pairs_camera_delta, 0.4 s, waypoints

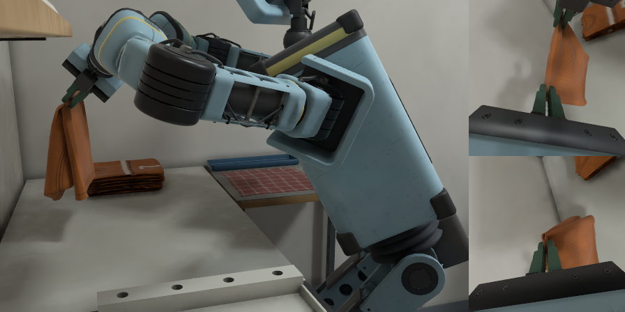R -371 -153 1232, -71 67 24, 71 66 26, 6. L -347 -120 1079, -67 50 55, 71 66 25, 6. Base. Camera 1251, -1 -97 -23

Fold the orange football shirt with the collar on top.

R: position x=+1 y=+0 z=+0 rotation rx=-0.1 ry=+0.2 rz=-0.3 grip=-2 | L: position x=+1 y=+0 z=+0 rotation rx=-0.1 ry=+0.1 rz=+0.1 grip=-3 | base forward=+0 left=+0 turn_left=-0.1
